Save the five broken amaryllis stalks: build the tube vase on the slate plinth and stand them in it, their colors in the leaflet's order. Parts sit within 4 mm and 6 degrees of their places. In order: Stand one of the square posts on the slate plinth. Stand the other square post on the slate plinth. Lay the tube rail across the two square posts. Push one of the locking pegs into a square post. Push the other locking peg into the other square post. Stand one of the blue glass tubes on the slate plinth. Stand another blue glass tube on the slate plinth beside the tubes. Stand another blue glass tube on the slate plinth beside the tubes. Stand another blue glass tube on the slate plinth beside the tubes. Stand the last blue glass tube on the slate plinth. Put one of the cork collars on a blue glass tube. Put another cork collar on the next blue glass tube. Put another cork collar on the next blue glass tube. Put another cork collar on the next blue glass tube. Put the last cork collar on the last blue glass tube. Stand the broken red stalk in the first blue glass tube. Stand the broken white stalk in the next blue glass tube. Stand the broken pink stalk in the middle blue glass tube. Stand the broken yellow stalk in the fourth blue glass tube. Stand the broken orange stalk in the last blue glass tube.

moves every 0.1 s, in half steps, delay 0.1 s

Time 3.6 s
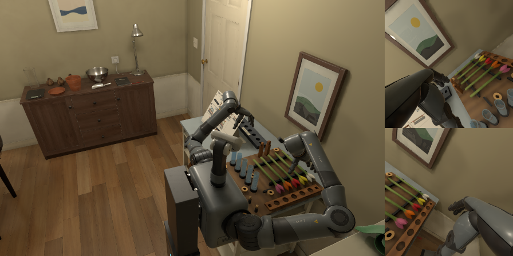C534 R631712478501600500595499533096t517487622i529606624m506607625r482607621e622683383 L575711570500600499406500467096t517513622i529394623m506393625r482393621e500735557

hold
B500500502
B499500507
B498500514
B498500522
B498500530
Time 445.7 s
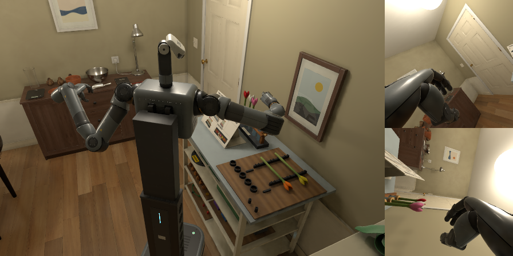C534 R626694625548530582430456557027t517525624i525569625m506569624r487540567e589660494 L336679603515582556480557421045t517484623i526423624m506423624r487459567e378695505

R520550454506526525500
R520548456506526525500
R520548454506526527500
R520548454506526527500
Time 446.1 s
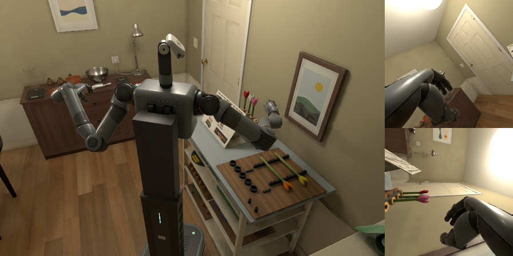C534 R631705614557537574452442566027t517525624i525569625m506569624r487540567e580676485 L336679603515582556480557421045t517484623i526423624m506423624r487459567e378695505

R522548454506526527500
R522548456504526526500
R522546456504526524500
R522546456506526525500
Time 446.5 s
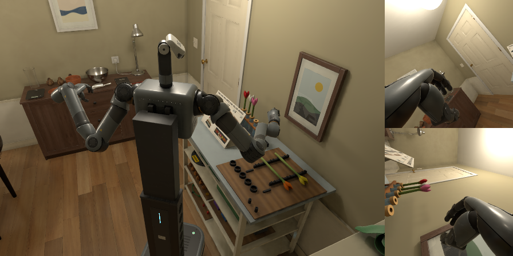C534 R637716604562546564478432570027t517525624i525569625m506569624r487540567e568690482 L336679603515582556480557421045t517484623i526423624m506423624r487459567e378695505

R522546456506526527500
R524548454506526527500
R524548454506526525500
R525548452504526524500
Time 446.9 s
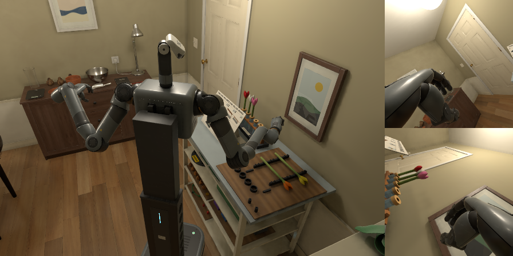C534 R642727593563556554506428569027t517525624i525569625m506569624r487540567e552704485 L336679603515582556480557421045t517484623i526423624m506423624r487459567e378695505

R527548452504526526500
R527550450506526527500
R527552450506526525500
R529554448504526526500
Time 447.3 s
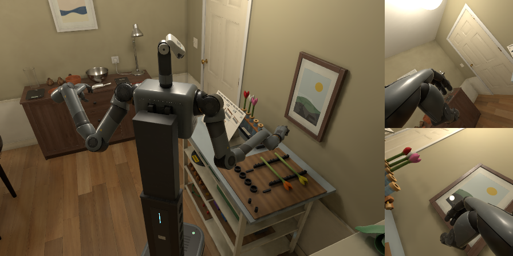C534 R647738582560567545533429562027t517525624i525569625m506569624r487540567e539713495 L336679603515582556480557421045t517484623i526423624m506423624r487459567e378695505

R531554447504526526500
R531556445506526527500e480516560
R531558443506526527500e491512557
R532560439504526524500e503506551
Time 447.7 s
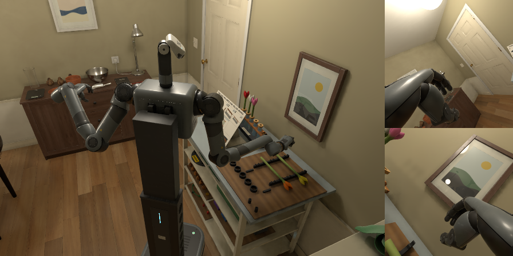C534 R654751570553576537557436551027t517525624i525569625m506569624r487540567e534717506 L336679603515582556480557421045t517484623i526423624m506423624r487459567e378695505

R534562439504526524500e514500541
R529566446502524522500
R524566456501518516500
R515556473501510508500
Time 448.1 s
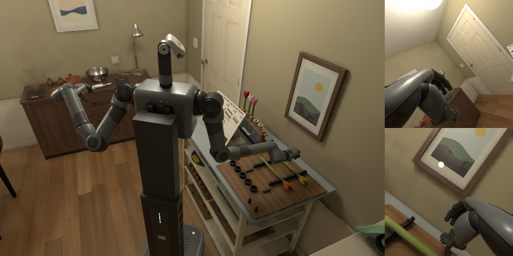C534 R660765557544584531576447537027t517525624i525569625m506569624r487540567e537717515 L336679603515582556480557421045t517484623i526423624m506423624r487459567e378695505

R507542491
R502522498
R500506498
hold
